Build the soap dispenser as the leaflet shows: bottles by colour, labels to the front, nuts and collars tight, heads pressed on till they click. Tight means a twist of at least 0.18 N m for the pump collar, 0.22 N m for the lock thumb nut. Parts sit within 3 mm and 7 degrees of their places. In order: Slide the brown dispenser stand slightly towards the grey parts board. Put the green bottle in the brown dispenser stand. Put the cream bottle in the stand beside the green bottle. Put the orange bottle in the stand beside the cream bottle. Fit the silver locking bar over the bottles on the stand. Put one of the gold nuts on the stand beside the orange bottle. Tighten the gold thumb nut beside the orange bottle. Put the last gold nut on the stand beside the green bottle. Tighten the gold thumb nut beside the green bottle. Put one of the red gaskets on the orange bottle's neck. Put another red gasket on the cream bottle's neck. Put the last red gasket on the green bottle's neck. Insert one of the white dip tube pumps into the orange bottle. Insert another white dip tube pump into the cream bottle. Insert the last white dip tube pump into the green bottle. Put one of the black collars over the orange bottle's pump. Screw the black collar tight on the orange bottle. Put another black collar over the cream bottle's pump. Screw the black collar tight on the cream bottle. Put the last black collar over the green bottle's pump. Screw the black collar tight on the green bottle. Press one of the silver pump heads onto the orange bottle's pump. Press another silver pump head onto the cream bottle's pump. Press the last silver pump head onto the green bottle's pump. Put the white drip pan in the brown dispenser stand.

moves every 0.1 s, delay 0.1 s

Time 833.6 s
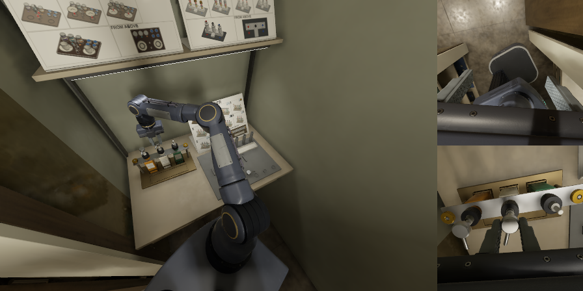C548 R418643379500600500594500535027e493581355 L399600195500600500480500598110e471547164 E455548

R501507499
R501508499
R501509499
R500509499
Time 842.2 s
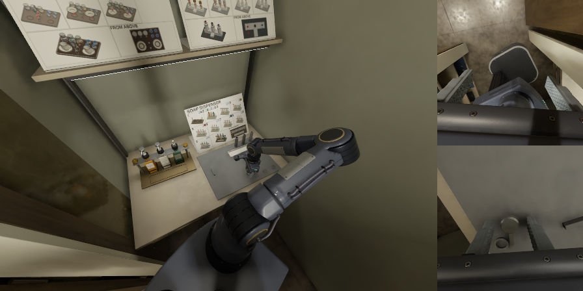C548 R543689366500600500480500598051e586581323 L399600195500600500480500598110e470547164 E455548

R500500499500500500460
R500499500500500500460
R500499500
R500499500500500500460
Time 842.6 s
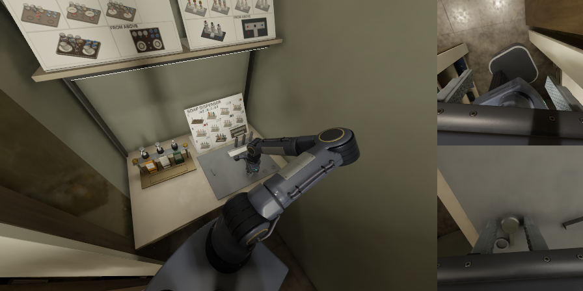C548 R543689366500600500480500598034e586581323 L399600195500600500480500598110e470547164 E455548

hold
hold
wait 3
R499494500
R497488500
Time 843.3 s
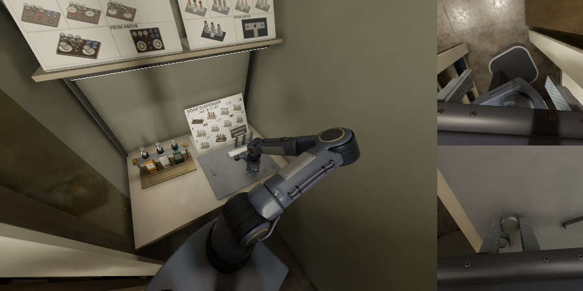C548 R543689366500600500480500598027e586581323 L399600195500600500480500598110e470547164 E455548

R489482502500504500500
R478478504500508500500
R464473507500512500500
R454471510500516500500e478487519
